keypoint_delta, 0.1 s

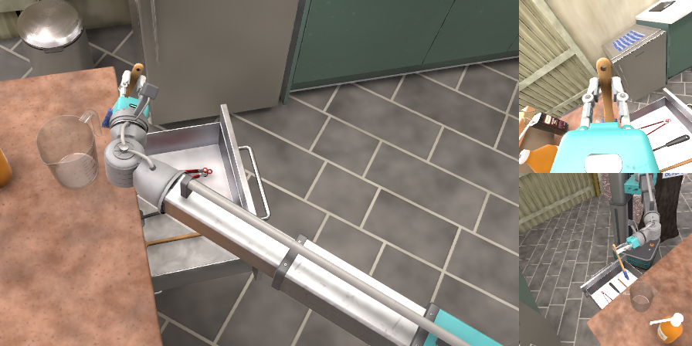R -156 924 704, -3 9 100, 91 40 -1, 17. Camera 1504, 8 87 48, 100 -9 0

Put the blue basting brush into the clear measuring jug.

R459497483508493500478479502
